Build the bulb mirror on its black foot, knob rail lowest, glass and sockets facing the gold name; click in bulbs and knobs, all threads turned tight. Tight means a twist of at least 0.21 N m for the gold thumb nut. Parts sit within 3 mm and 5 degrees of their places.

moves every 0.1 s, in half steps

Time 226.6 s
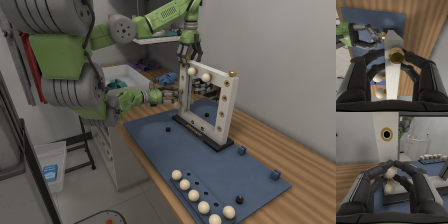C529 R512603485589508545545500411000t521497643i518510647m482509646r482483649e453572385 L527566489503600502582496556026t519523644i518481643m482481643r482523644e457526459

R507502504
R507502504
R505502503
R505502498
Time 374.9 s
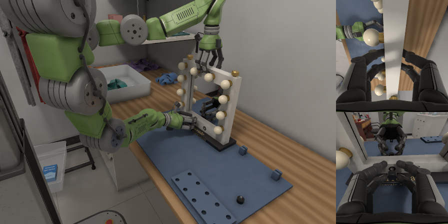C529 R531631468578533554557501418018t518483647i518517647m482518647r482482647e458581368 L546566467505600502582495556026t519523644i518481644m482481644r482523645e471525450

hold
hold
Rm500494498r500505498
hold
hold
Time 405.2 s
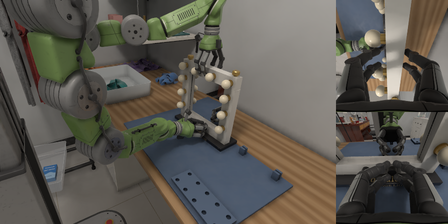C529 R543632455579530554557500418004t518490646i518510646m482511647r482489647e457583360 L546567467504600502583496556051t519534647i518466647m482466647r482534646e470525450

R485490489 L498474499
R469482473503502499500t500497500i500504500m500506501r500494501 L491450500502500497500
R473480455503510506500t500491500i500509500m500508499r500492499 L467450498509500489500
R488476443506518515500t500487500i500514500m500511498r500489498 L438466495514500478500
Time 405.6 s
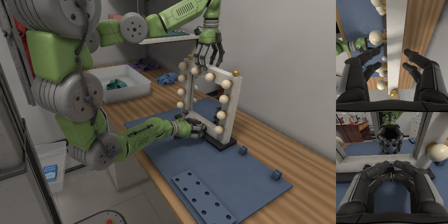C529 R539629450580531552554502416011t518486646i518513646m482516648r482484648e453583354 L544560468508600504582491556051t519534647i518466647m482466647r482534646e467524449

R499474437507522520500t500488501i500513501m500510499r500490499 L423474494517500473500
R506472428506528526500t500493500i500508500 L410486500519500474500
R515472417506534533500i500504500 L400500506519500474500
R521470406507538536500 L394514514517500478500
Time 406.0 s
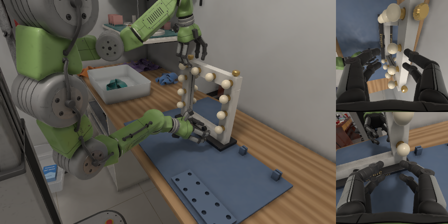C529 R541624433581545538535515407035t518474646i518525647m482526647r482474647e449581346 L526556468529594518578466553051t519534647i518466647m482466647r482534646e445540444

R522466395509542542500 L391532523511500488500
R524464387509546544500 L388548531505500496500
R524464385509548544500 L388556536
R524464385509548544500 L392564540498500508500
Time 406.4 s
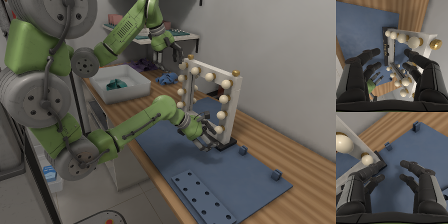C529 R545617410572568517497528404036t518474646i518526647m482526647r482474647e445579345 L502564474536591522575458551051t519534647i518466647m482466647r482534646e422554442

R524462383509546546500 L405572547493500517500
R527462382509546546500 L416580551487502523500
R528464380509548546500 L424588554483504530500
R528464380507548545500 L427590556482504531500
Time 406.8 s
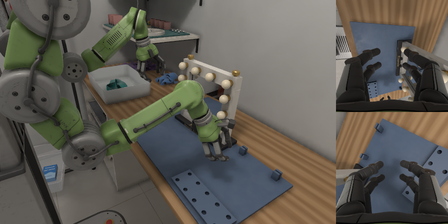C529 R550610384548587504457527414036t518474646i518526647m482526647r482474647e452576351 L483581484522597514581474552051t519534647i518466647m482466647r482534646e411558442

R528464380507548545500 L430586555482504531500
R528464380509548546500 L437574547484504528500
R526464379509546546500e616468494 L451556534488502521500e506494510
R524466392507542541500e604460483 L468534521493502512500e505504512
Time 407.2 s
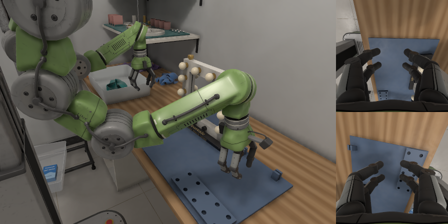C529 R555603359517599500425513435036t518474646i518526647m482526647r482474647e473569353 L470598494503600501586497552051t519534647i518466647m482466647r482534646e412556445

R521474418504532530500 L484514507
R511484444501520519500
R501492473500510509500
hold
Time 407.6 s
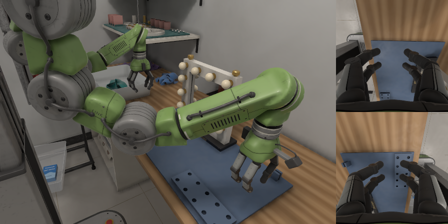C529 R557600347501600501414502448036t518474646i518526647m482526647r482474647e483562349 L468600495500600500586500551051t519534647i518466647m482466647r482534646e412557446

hold
hold
hold
hold
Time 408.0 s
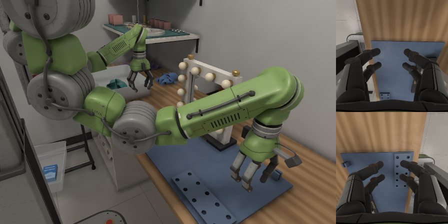C529 R557599347501600501414501449036t518474646i518526647m482526647r482474647e484562349 L468600495500600500586500551051t519534647i518466647m482466647r482534646e412557446

R497498496
hold
hold
hold
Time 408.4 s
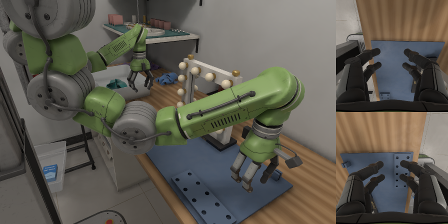C529 R557599347501600501414502449036t518474646i518526647m482526647r482474647e483562349 L468600495500600500586500551051t519534647i518466647m482466647r482534646e412557446

R497498501
hold
hold
hold
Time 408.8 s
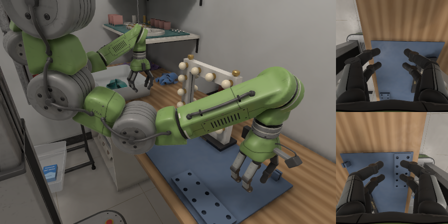C529 R557599347501600501414501449036t518474646i518526647m482526647r482474647e483562349 L468600495500600500586500551051t519534647i518466647m482466647r482534646e412557446

hold
hold
hold
hold
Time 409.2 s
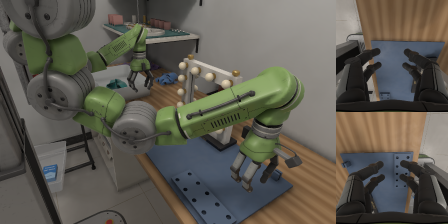C529 R557599347501600501414501449036t518474646i518526647m482526647r482474647e483562349 L468600495500600500586500551051t519534647i518466647m482466647r482534646e412557446

done
